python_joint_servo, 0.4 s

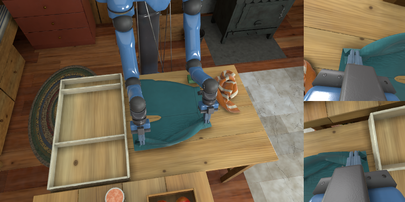R joints 9 38 95 -1 -104 2, 692 -322 115, 48 -10 -87, -21 -98 0, 3. L joints -15 41 87 -1 -104 2, 691 58 92, 40 -8 -91, -21 -98 0, 3. Torso joints 518. Base. Camera 1060 -402 1107, -50 18 -85, 35 94 0
right.servo_j([0.163, 0.670, 1.651, -0.026, -1.808, 0.034])
right.gripper.move(0.003)
left.servo_j([-0.260, 0.715, 1.511, -0.023, -1.807, 0.039])
left.gripper.move(0.003)
torso.move(0.518)
base.move(0.000, 0.000, 0.000)

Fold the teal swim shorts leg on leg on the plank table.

right.servo_j([0.161, 0.652, 1.712, -0.026, -1.841, 0.031])
right.gripper.move(0.000)
left.servo_j([-0.261, 0.701, 1.556, -0.023, -1.838, 0.039])
left.gripper.move(0.005)
